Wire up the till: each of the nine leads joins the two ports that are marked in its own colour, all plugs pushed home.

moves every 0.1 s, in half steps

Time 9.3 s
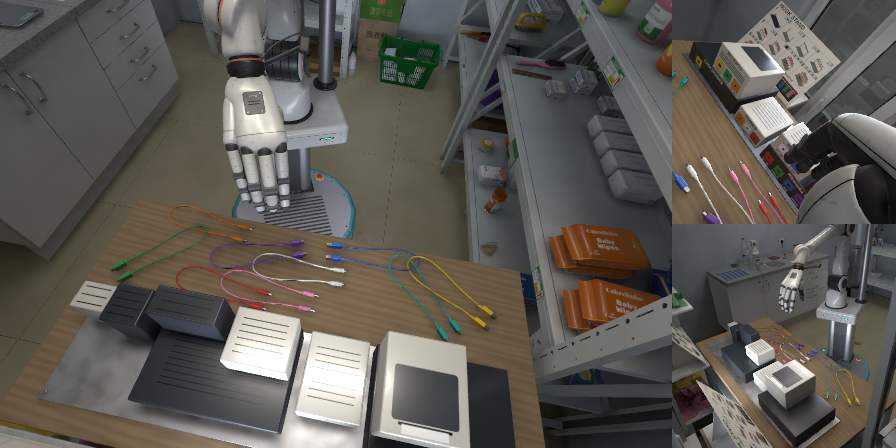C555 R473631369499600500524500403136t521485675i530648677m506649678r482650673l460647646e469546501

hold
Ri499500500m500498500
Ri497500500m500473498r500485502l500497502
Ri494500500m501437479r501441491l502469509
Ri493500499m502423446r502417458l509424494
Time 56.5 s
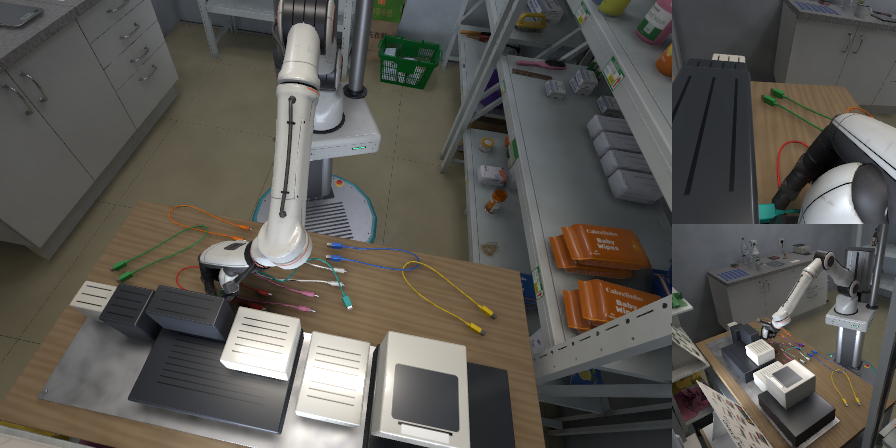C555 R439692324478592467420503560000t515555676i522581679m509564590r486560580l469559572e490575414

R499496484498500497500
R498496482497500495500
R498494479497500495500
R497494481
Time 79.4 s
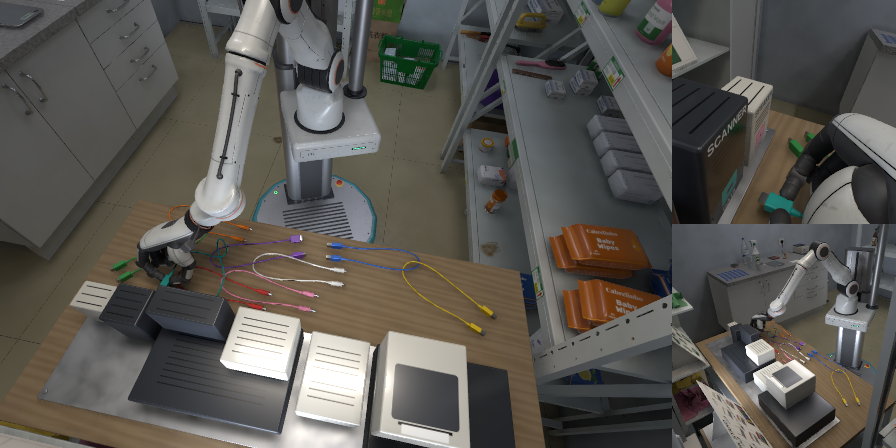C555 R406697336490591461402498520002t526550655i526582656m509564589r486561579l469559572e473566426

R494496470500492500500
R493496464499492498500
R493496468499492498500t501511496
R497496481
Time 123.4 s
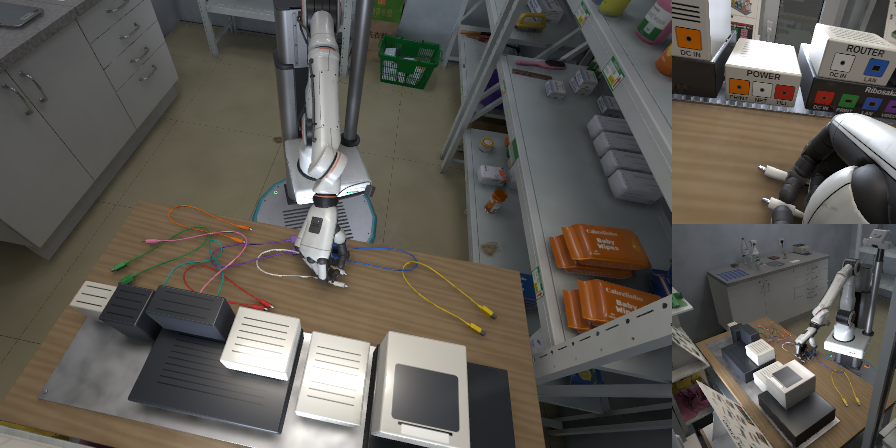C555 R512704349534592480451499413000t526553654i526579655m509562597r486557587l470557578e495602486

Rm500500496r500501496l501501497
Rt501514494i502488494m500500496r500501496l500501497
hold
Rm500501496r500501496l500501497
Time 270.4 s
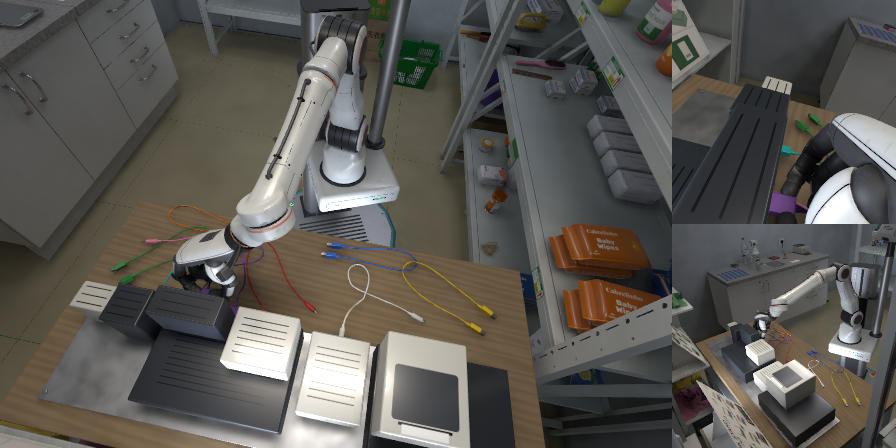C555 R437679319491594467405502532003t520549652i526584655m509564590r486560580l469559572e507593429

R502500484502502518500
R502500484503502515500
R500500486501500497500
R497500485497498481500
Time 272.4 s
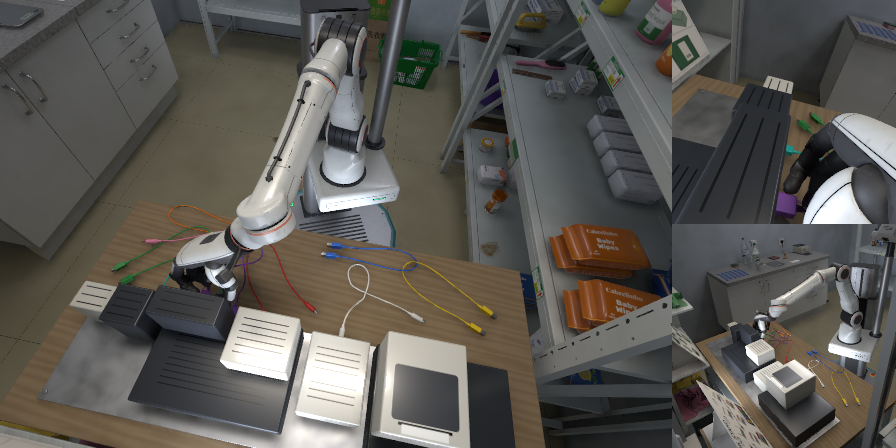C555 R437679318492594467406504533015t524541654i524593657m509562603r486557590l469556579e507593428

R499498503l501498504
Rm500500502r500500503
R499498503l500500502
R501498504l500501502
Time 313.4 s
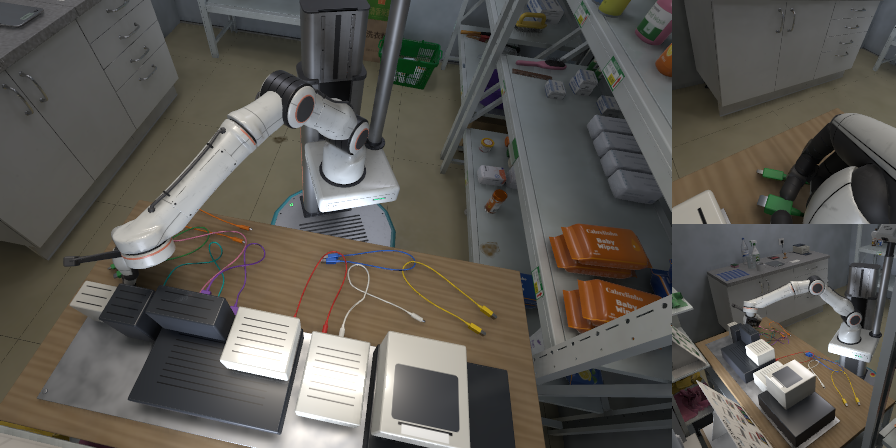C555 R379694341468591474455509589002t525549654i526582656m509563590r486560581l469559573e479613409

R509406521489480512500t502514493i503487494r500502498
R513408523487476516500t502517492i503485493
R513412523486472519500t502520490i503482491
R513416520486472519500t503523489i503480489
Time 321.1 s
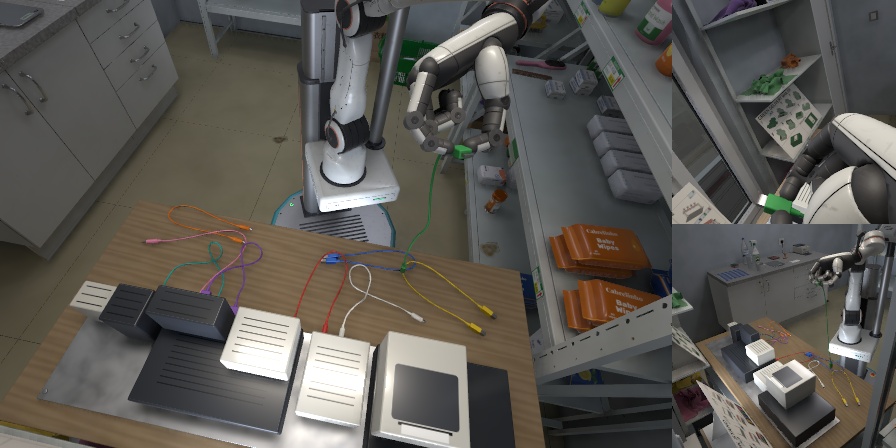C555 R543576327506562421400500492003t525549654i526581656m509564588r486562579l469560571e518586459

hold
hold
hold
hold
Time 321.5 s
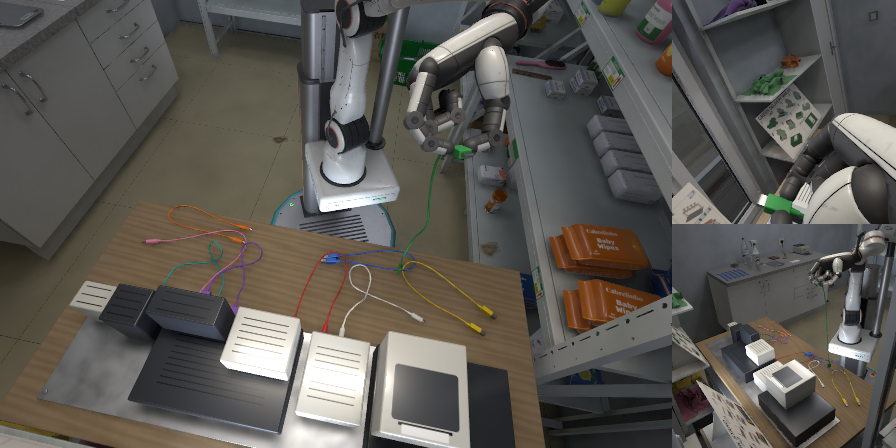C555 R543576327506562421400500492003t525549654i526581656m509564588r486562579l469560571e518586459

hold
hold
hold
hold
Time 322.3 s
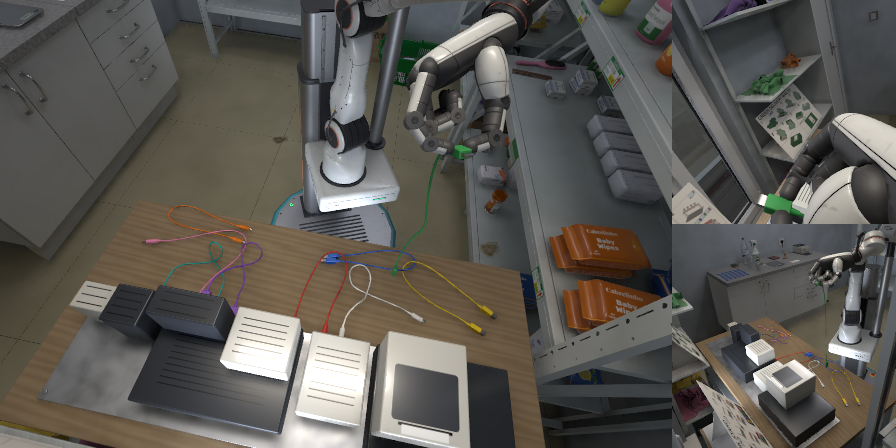C555 R543576327506562421400500492003t525549654i526581656m509564588r486562579l469560571e518586459

hold
hold
hold
hold
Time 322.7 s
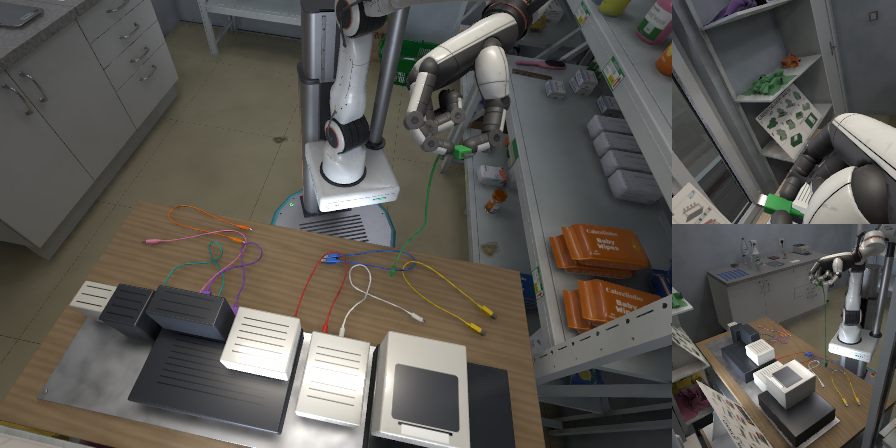C555 R543576327506562421400500492003t525549654i526581656m509564588r486562579l469560571e518586459

hold
hold
hold
hold
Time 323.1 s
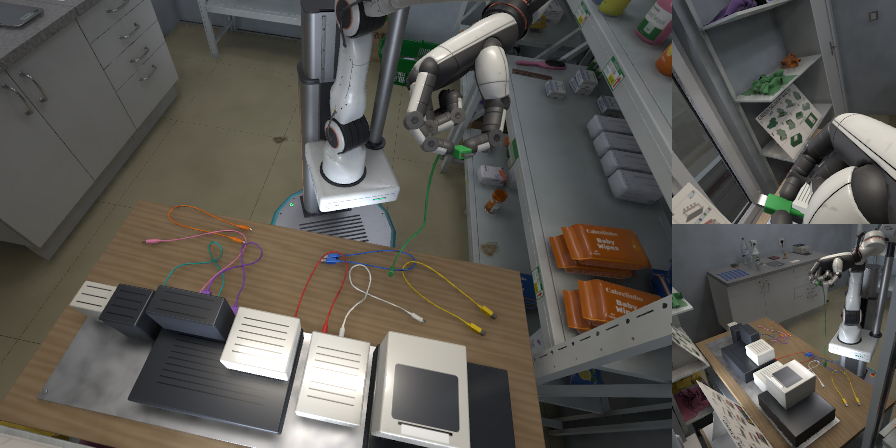C555 R543576327506562421400500492003t525549654i526581656m509564588r486562579l469560571e518586459

hold
hold
hold
hold
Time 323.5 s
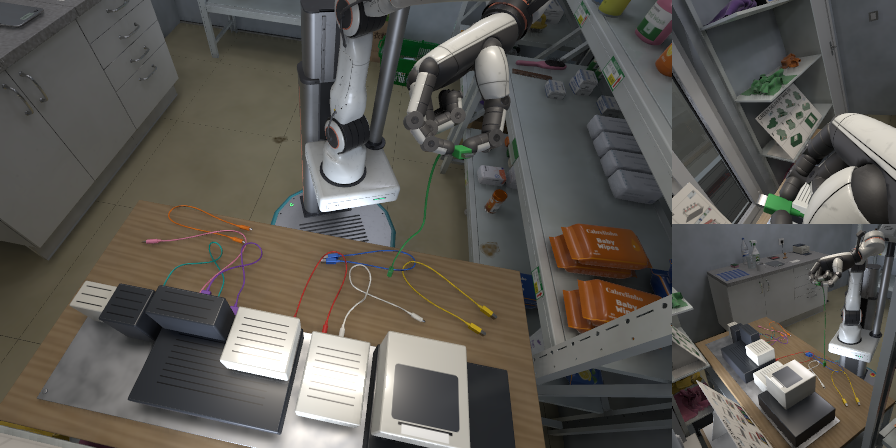C555 R543576327506562421400500492003t525549654i526581656m509564588r486562579l469560571e518586459

hold
hold
hold
hold
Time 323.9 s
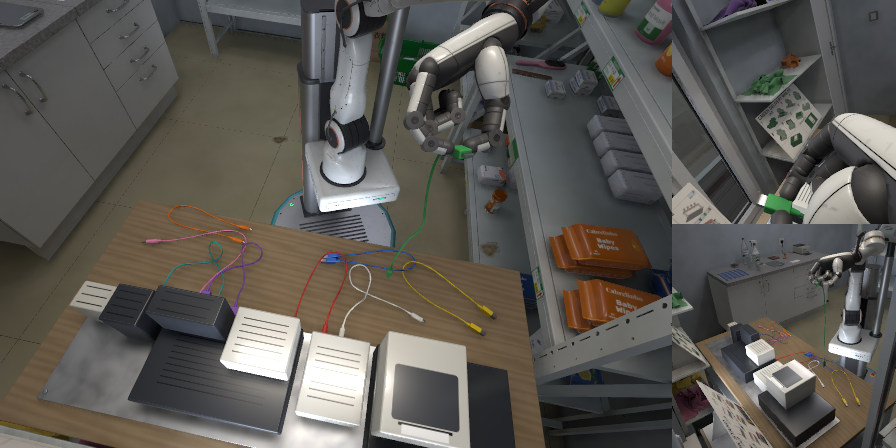C555 R543576327506562421400500492003t525549654i526581656m509564588r486562579l469560571e518586459

hold
hold
hold
hold
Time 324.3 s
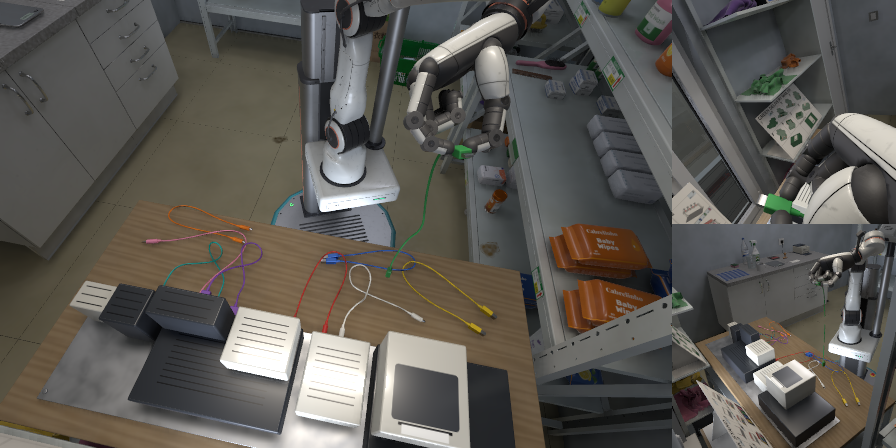C555 R543576327506562421400500492003t525549654i526581656m509564588r486562579l469560571e518586459

hold
hold
hold
R507500496
R517500489
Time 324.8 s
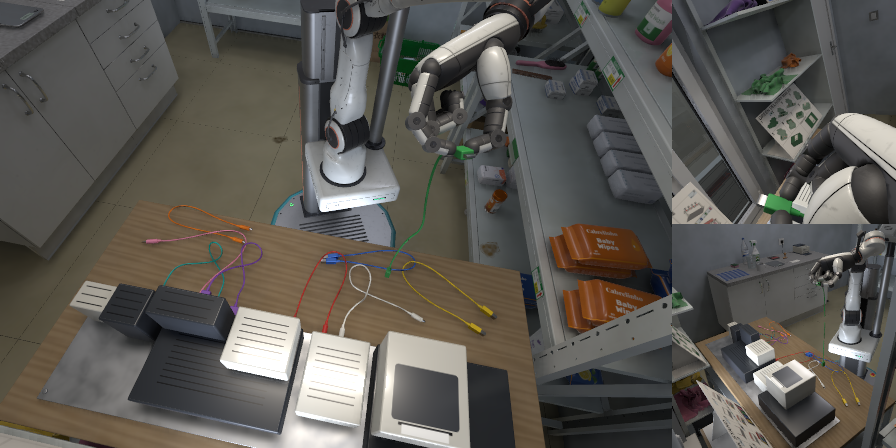C555 R544576327506562421400500492003t525549654i526581656m509564588r486562579l469560571e519586459

R527502482
R531502482
R529508483
R524514486t503516492i503486493m500500501
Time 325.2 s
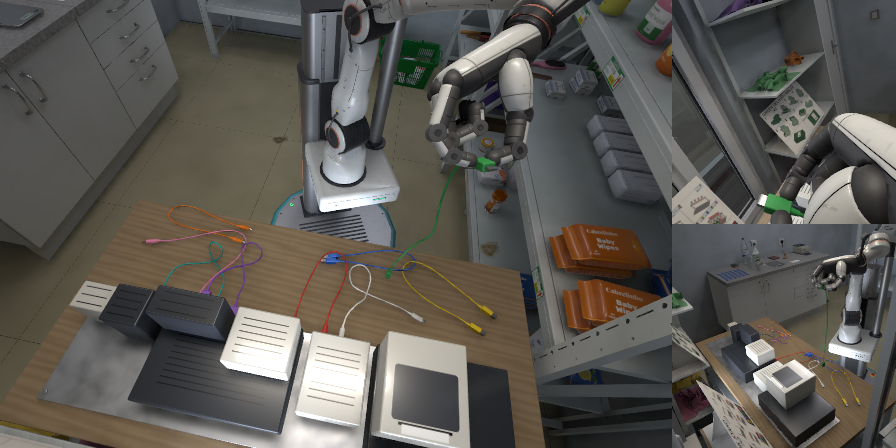C555 R551577323506562422400500492003t525549654i526581656m509564588r486562579l469560571e523587453

R513526491t503519491i503484491l501500501
R504538495t502515493i502487494
R494554502t502513494i502489495
R486568504t502515493i502488494
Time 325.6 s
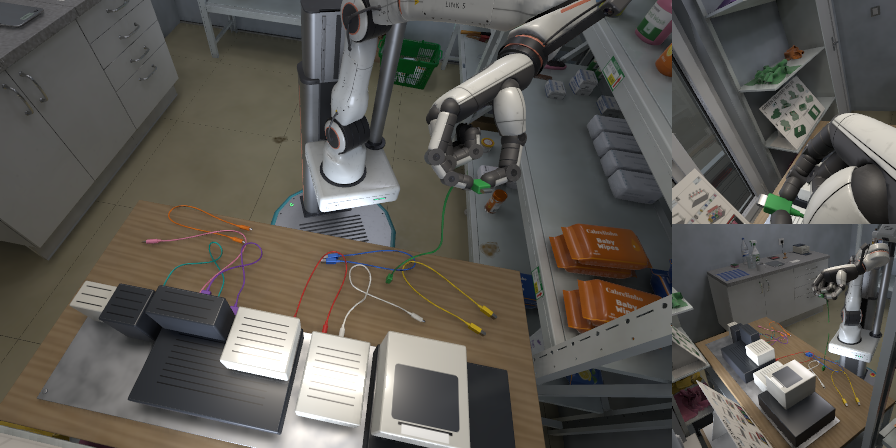C555 R552585322506562421400500492003t525549654i526581656m509564589r486562579l469560572e522587455

R468578507t502513494i502489495
R451584509502502499500t502516492i502486493
R440584511506504498500t502519491i503484492
R436582512512506497500t503521489i504481490
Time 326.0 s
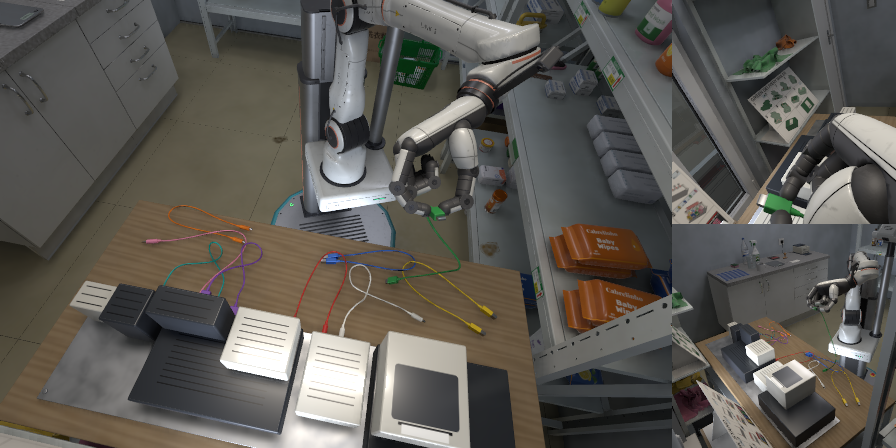C555 R541606323506563423400501493002t525549654i526581656m509564589r486562579l469560572e515586463

R435580510515506497500t503524488i504479488
R436580509517508496500t504526486i505477486
R436580509517510496500t504528485i505476485
R436580509519510497500
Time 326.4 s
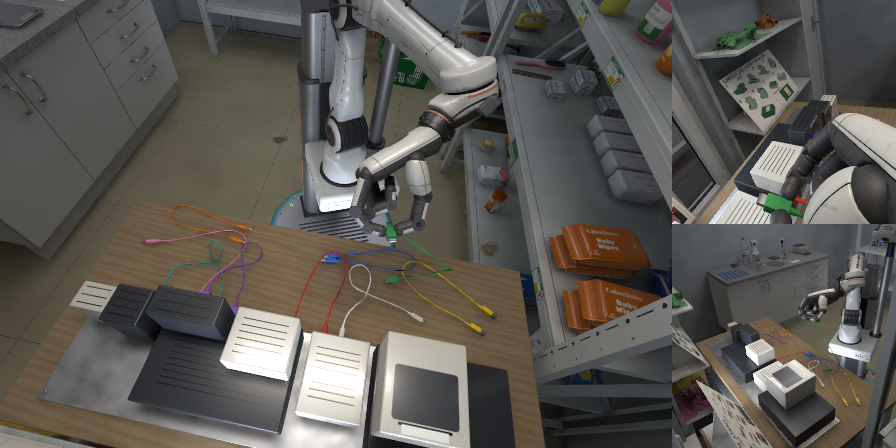C555 R529622325504570429400504498002t525549655i526581656m509564589r486562579l469560572e514587468

R436580509519510497500
R436578509519510497500
R435580510519512497500
R433580508521512496500
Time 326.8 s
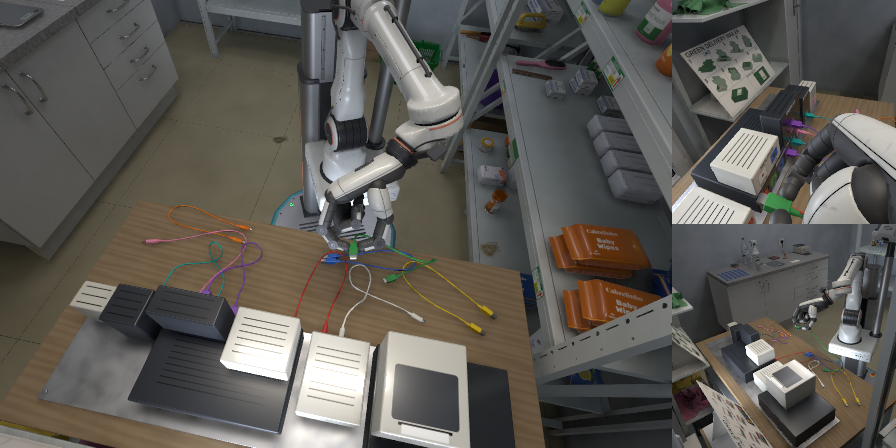C555 R513642328502580440401508507002t525550655i526582656m509564589r486562579l469560572e515587468

R435580507521512496500
R435578507519510497500
R436580509519510497500
R436578509519510497500
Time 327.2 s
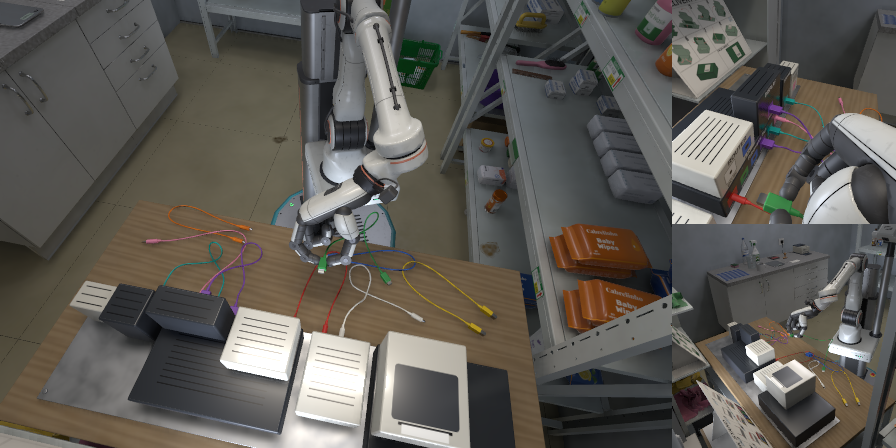C555 R499660330501588453402510516002t525550655i526582656m509564589r486562579l469560572e517586462

R437578506518510498500
R436580505518510498500
R438582505515510497500
R440582504513508498500
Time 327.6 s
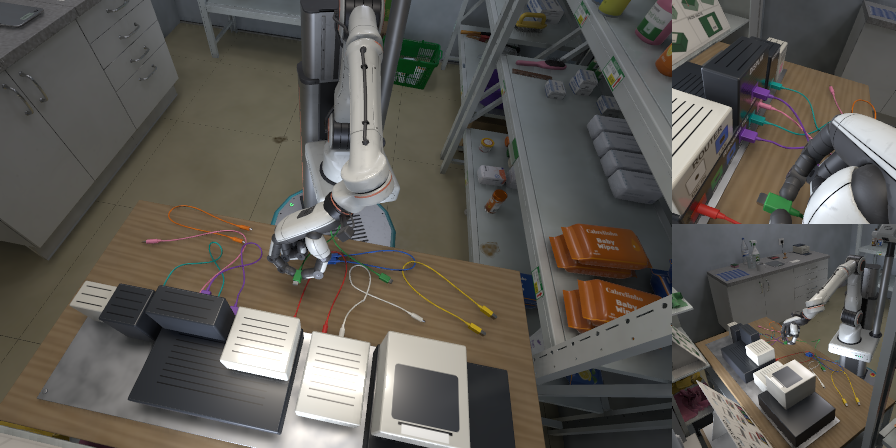C555 R487676332501593463403510522002t525550655i526582656m509564589r486562579l469560572e518587453

R441584501513508498500
R446580495511506498500
R463566488507504500500
R484544484
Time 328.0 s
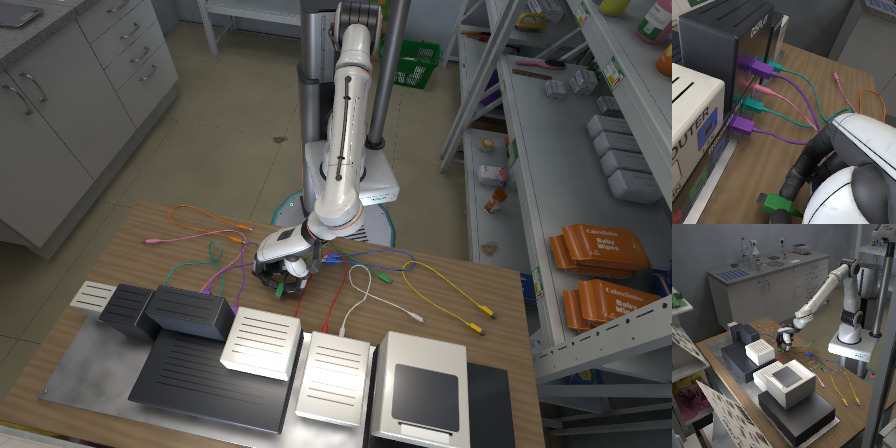C555 R476695331502596471404510527002t525550655i526582656m509564589r486562579l469560572e516589441

R497520488
hold
Rt503525485i505477486
Rt502521488i504480489m500501498r499501498l500501499
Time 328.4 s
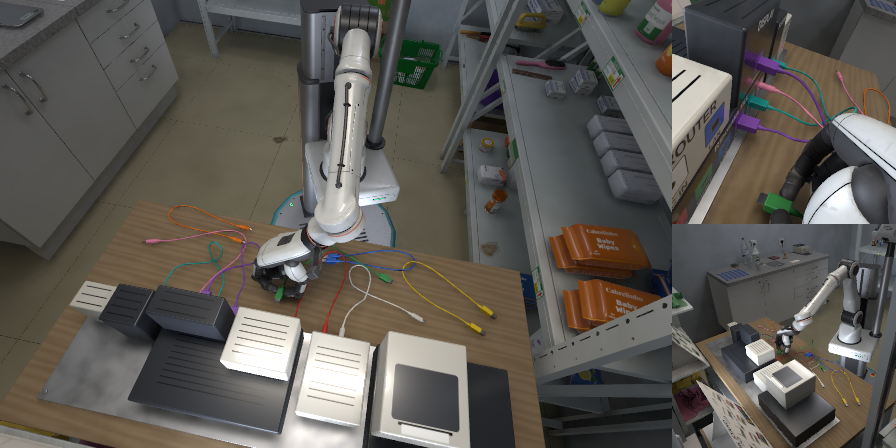C555 R476696330501596470404510528002t525549655i526581656m509564589r486562579l469560572e516589438

Rt501517491i503484492m500501497r499501497l500501498
Rt501513494i502488495
R503498501i502489495m500499500r500500499l501500500
Rm500499502r500500501l501499501
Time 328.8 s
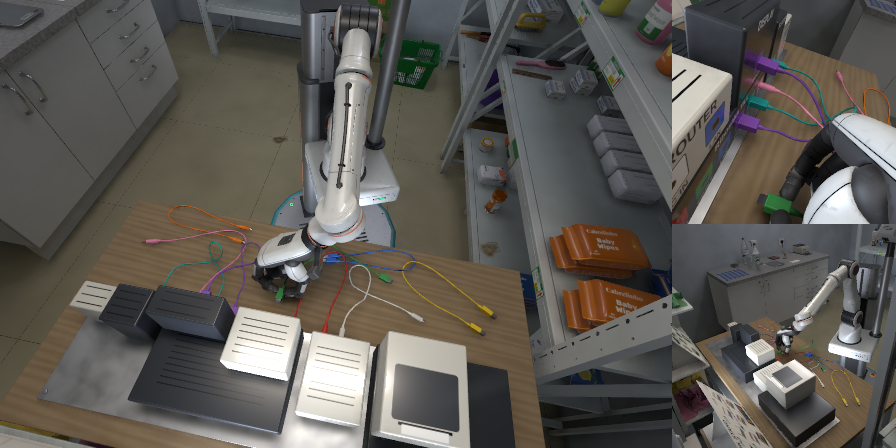C555 R476696330501596470404510528003t525549655i526582657m509564586r485562577l468561570e516589438

hold
hold
R498498494497500499500
R496498483
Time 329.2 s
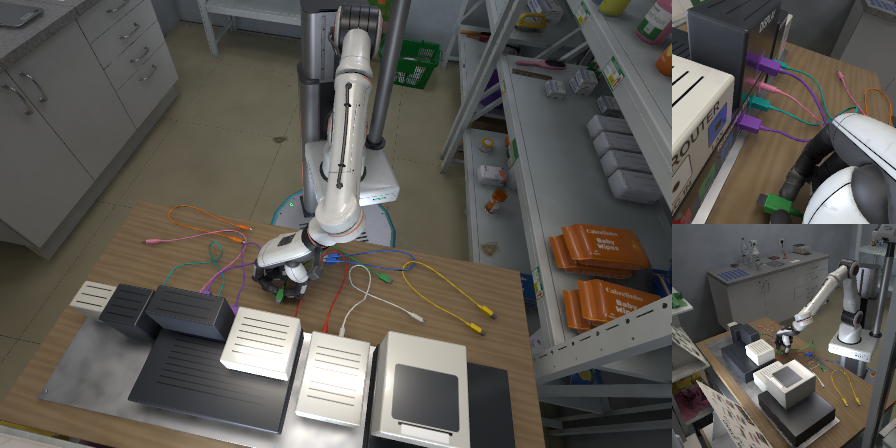C555 R476696329501595470404510527002t525549655i526582657m509564588r485562578l468560571e516589438

R496498476497498502500
R496500472497498502500
R494498470497498502500
R493500468496500501500
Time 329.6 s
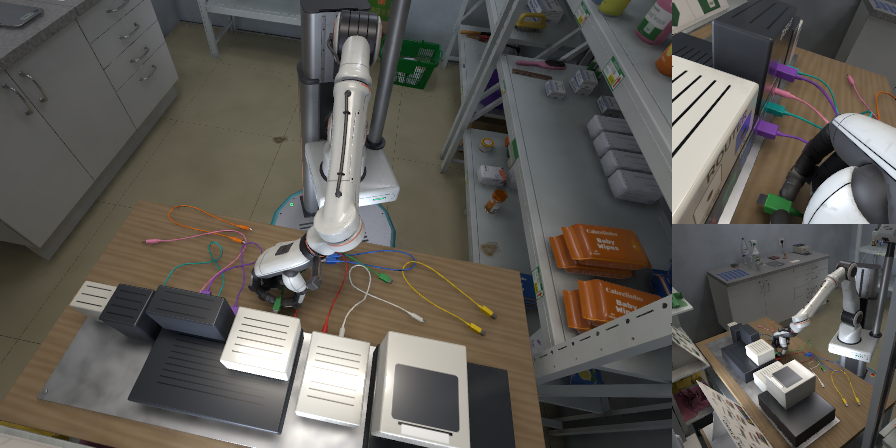C555 R475696322500595468404509526002t525549655i526582657m509564588r485562578l468560571e516591433

R493498468494500502500
R493498471495498503500t501514493i502487494m500500501r500499501l501500501
R496496476
R497498485t501513493i502488494
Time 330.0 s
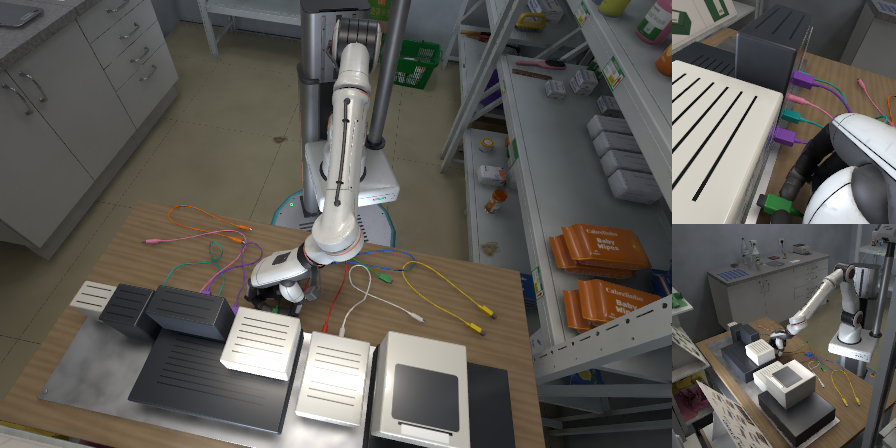C555 R474696316499594466404509525002t525549655i526582657m509564589r486561579l469560572e515592429

R498498494497500499500
hold
hold
R501500502501502502500
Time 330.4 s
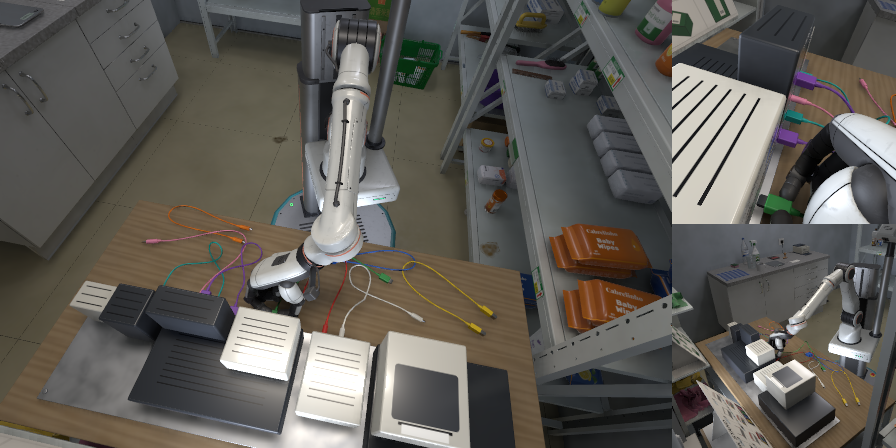C555 R473696315499594465404509525003t524549655i526581656m509564589r486561579l469560572e515592428

hold
R501498497
R498498494t502513494
R498500494
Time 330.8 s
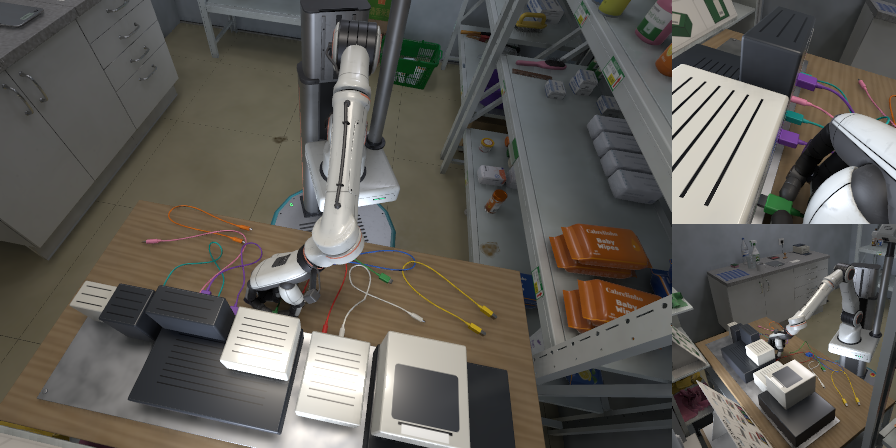C555 R473696315499594465404508526002t524549655i526582656m509564589r486561579l469560572e515593427

R498500494t502514493i502487494
Rt503517492i503485492
Rt504520490i504482490
Rt504522488i504480488
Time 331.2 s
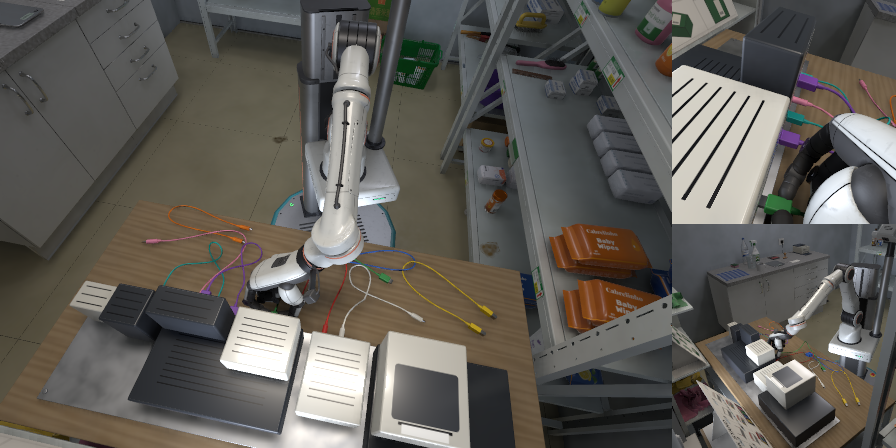C555 R473696314499594465404509526002t524550654i530581656m509564589r486561579l469560572e515593427

Rt504525486i503477486
R501500494501500502500t505527485i501475484
R501502497
hold
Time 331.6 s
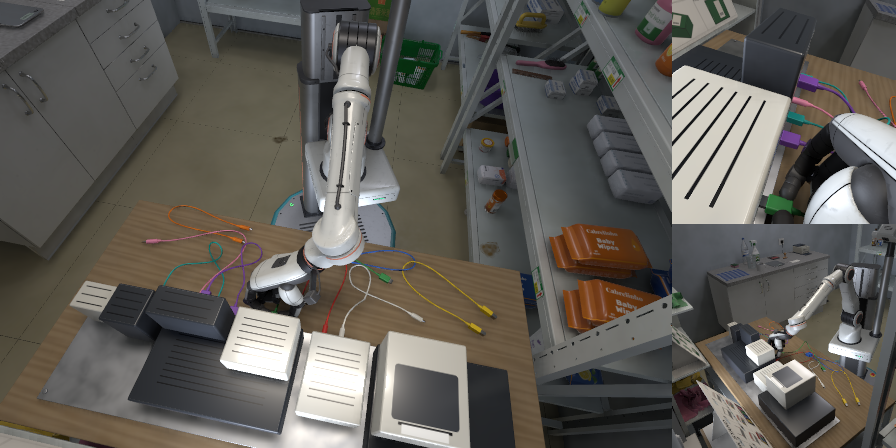C555 R473696314499594465404508526002t523550654i526582657m509564589r486561579l469560572e515593427

hold
hold
hold
R499500496504502502500
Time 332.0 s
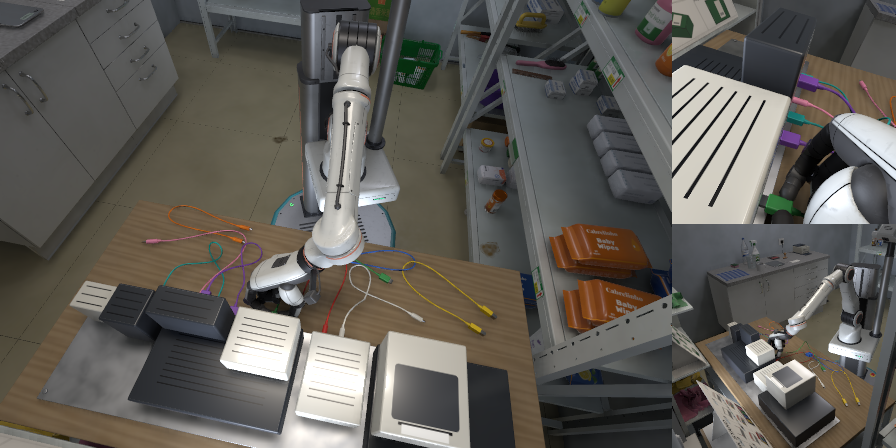C555 R473696314498594465404508526002t523550655i526582657m509564589r486561579l469560572e515593427

R500500493506504506500
R501500490507506507500
R499498488508506504500
R499500488505502504500
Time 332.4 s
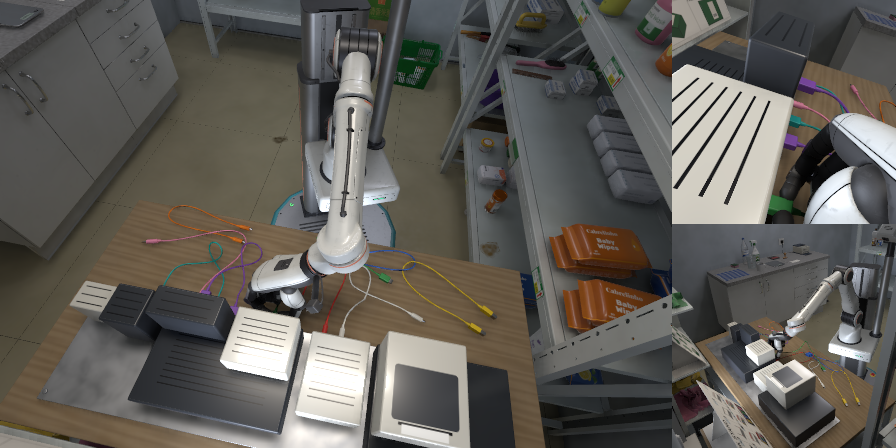C555 R473695314495595470404504529002t523550654i526582657m509564589r486561579l469560572e516594423

hold
R500502493501500502500
hold
hold
hold
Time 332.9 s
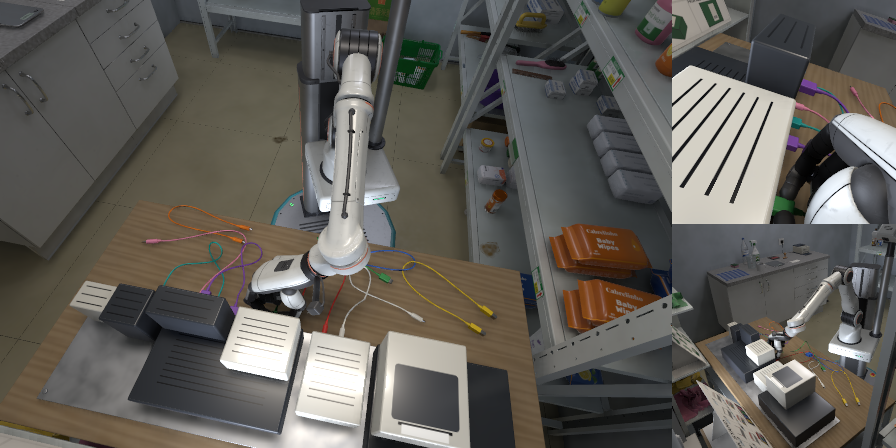C555 R473695314494595471404503529002t522550654i526582657m509564589r486561579l469560572e516595423

R500504493500502507500
R501504490498504516500
R501504487499504520500
R501508487499502517500t507526486
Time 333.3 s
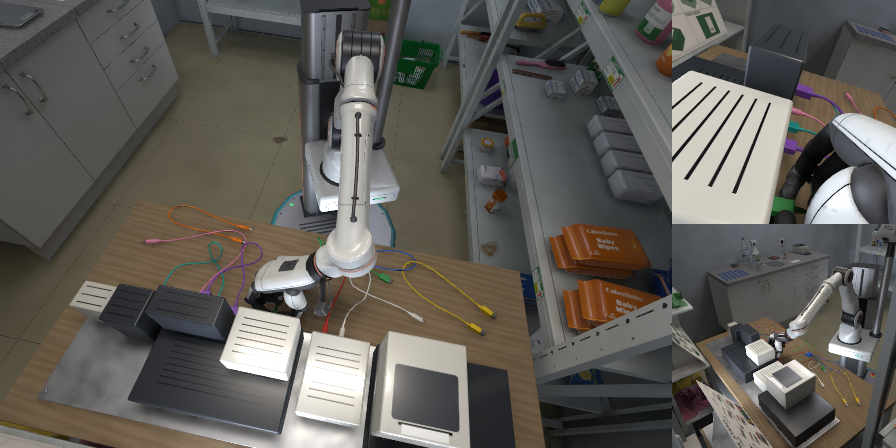C555 R473695313488594470405497531001t521551654i525582657m509564589r486561579l469560572e517595421

R499510488497502499500
R495512489496502483500
R495510489498500487500
R499506491499500496500
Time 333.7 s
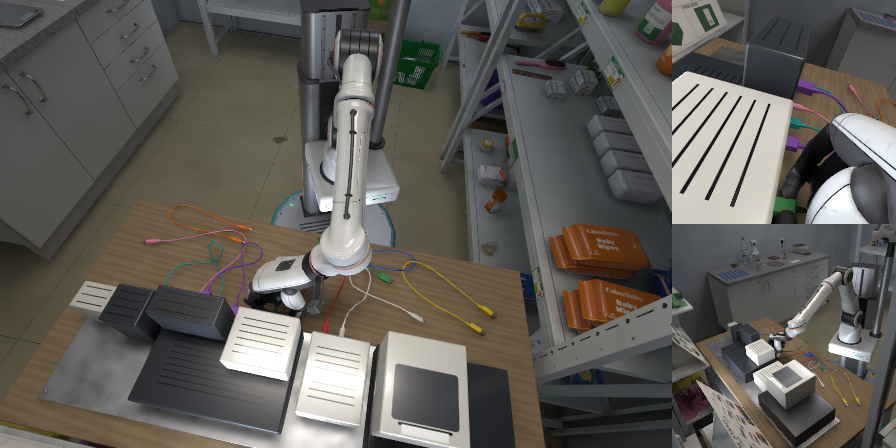C555 R473695313492594467405503532001t520551653i525582657m509564589r486561579l469560572e516595423

hold
hold
R501504490497502502500
R501504490495506503500
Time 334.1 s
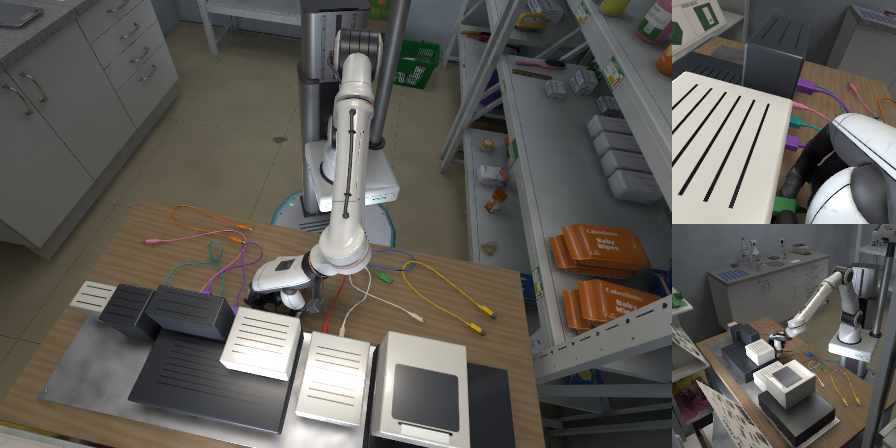C555 R473695313492594466405504532001t520551653i525582657m509564589r486561579l469560572e516594423

R502504489494508502500
R501506487494506502500
R499504488497504502500
R499504488499502503500
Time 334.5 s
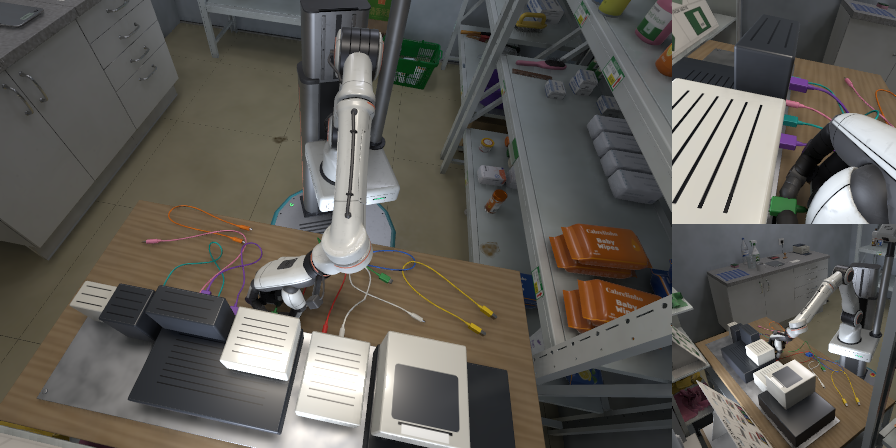C555 R473695312491592462407505536001t519552653i525582657m509564589r486561579l469560572e516594423

hold
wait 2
R499502496t505513494i503486492
R500500500t499500500i500499500l500500501
Rt500499500i500501500l500500501
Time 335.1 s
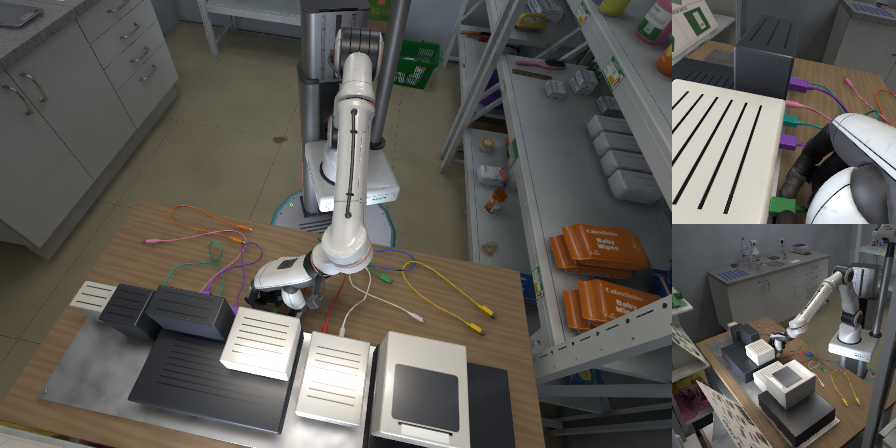C555 R473695312490592462407505536001t519551653i526583657m509564589r486561579l469560572e516594424

R500500500501500502500t500498500i500501500l501500500
R501504504503494498500t501498500i500502500l500500499
R501508509506486494500t501497500i500502500
R499508510506484494500t502494500i499506499m500498506r500497504l501497503
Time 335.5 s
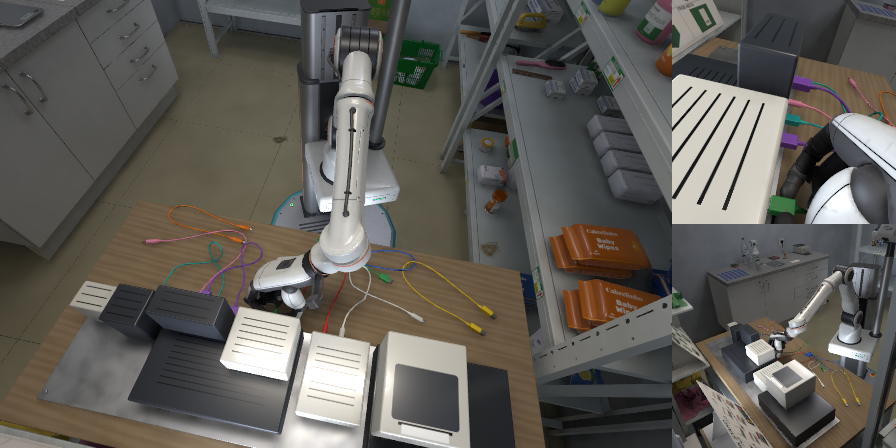C555 R473696313494593463405506532005t520549654i525586658m509564589r486561579l468560572e516594425

R501508509504488495500t503493501i499505499m500497510r500496505l501498504
R502506506503494498500t503493501i499502499m500497511r500500507l502498508
Rt502493502m500500509r500499506l501499504
Rt501494502i500499500m500501506l502497505
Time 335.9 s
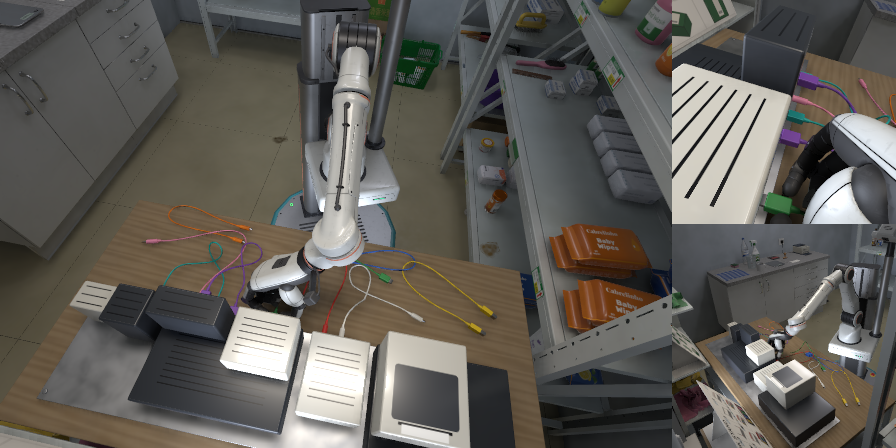C555 R473696314499594465404509527009t524545653i525590657m509561600r486559586l469557578e515593427

Rt501495502m500500503r500500503l501498504
Rt500501502i500497500m500500502r500500505l501500505
R501502502t499505501i501495500
R501500502501500502500i501495500r500499503l500501502
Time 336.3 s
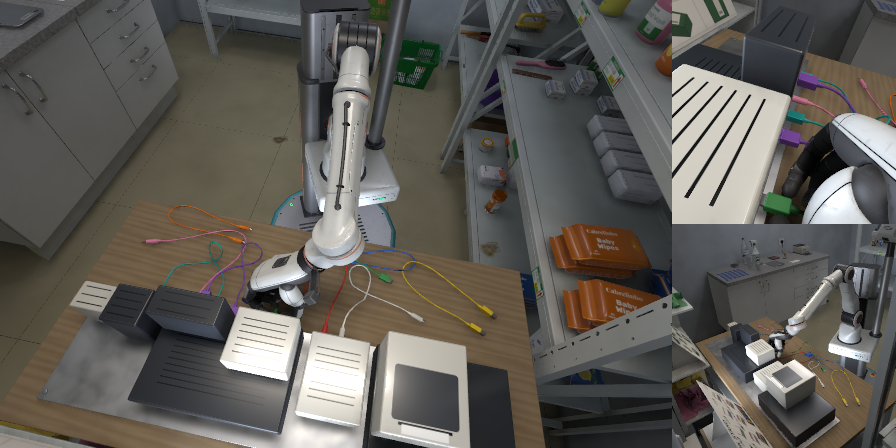C555 R474696314499594465404509526009t526544655i525587657m509561605r486558593l470555584e515593427

R501500502t499504500i501495500
Rt499503500i500495500
Ri500499500
Rt500503498i501495497
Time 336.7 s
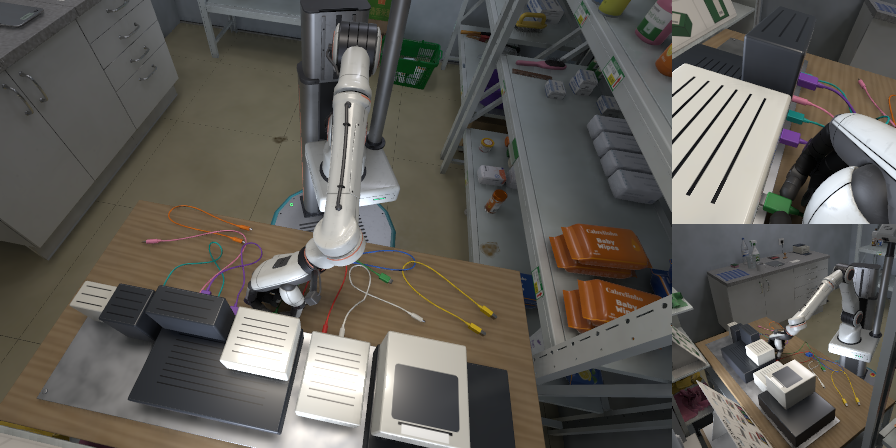C555 R474696314499594466404508526003t525548655i525584657m509561605r486557594l470556585e515593427

Rt501513493i503486491m500500497r500501497l500500497
Rt503522488i505477486m500499495r500500496l501500496
Rt503524487i505476485r500500496l501501496
Rt502521490i504479488m500500495r500500496l501501496
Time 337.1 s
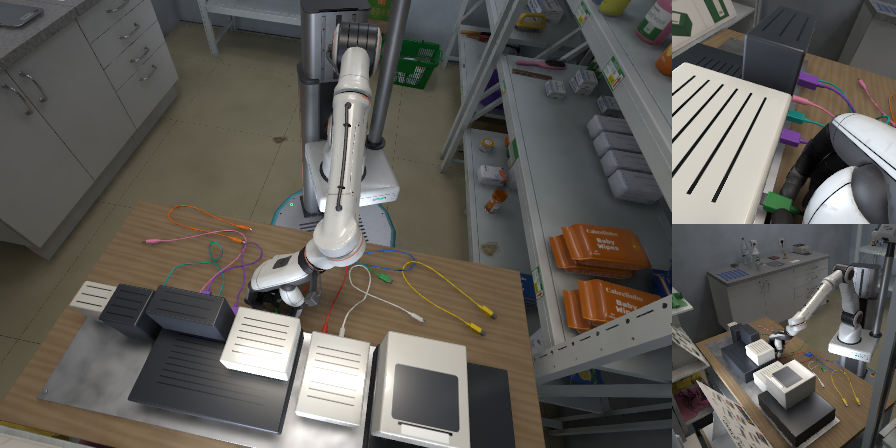C555 R474696314498594466404508527000t525550653i526582655m509561601r486557590l470556581e515593426

Rt501516493i503483491m500500495r500500496l501501496
Rt502518492i504481490r500501496
R499500498498498501500t502521490i504479488m500500496r500501496l500501497
R498500497497498502500t502517492i504482490m500500496r500501496l500501497
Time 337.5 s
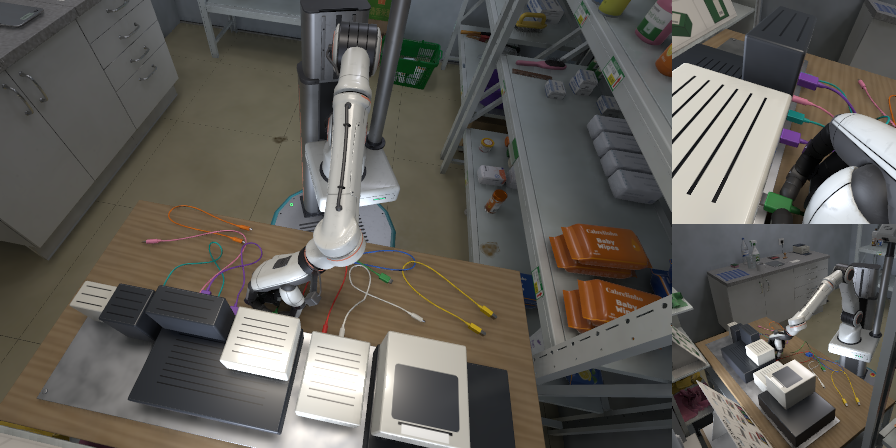C555 R474696314498594465404508526000t525550653i526582656m509561595r486558585l470557577e515593427

R499500496498498504500t502513495i503486493m500500496r499501496l500501497
R499502491498498504500t501514494i501484492m500501496r499501496l500501497
R501504490498498504500t502516493i499481490
R501504490t504519491i503479488m500502498r500502498l500501498
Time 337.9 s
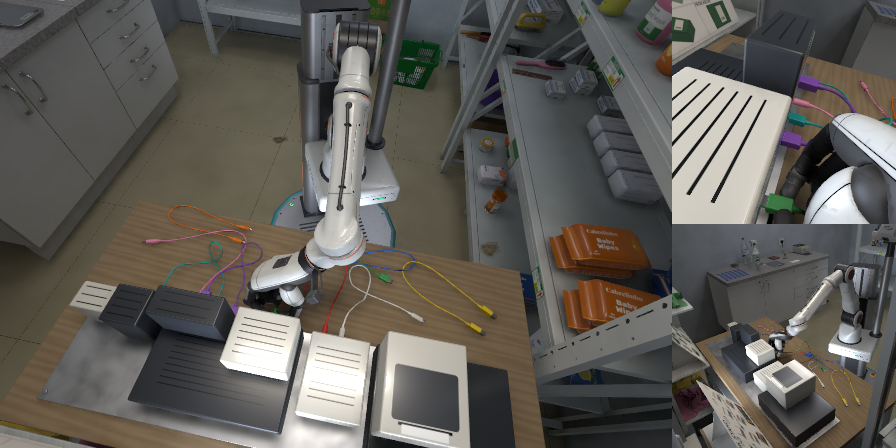C555 R473696313497593464404507525000t523550653i526582656m509562590r486559580l469559573e515593427

R502506492499500503500t505521489i505477486m500502499
Rt506524488i506475484r500502499
R502506492499498503500
hold
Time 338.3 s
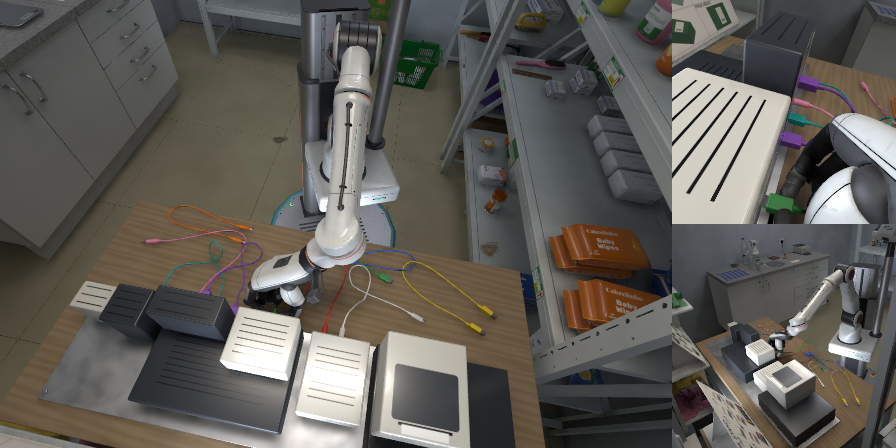C555 R473696313497593463403507525001t523551653i526582656m509564589r486561579l469559572e515593427

hold
R501506490501502512500
R502506489499504520500
R504510488499504524500
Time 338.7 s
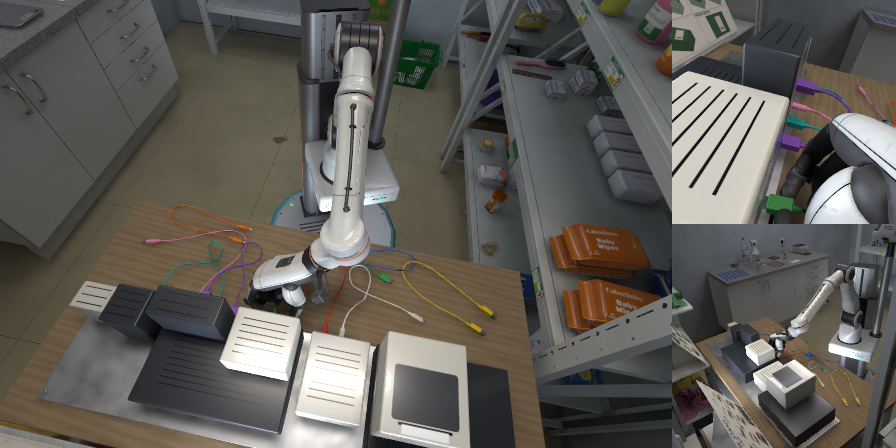C555 R473695313491592462404502526001t522551653i525582657m509564589r486561579l469559572e516593426

R504512488498504523500
R501516487496504505500
R499518488497502488500
R499516488499502491500
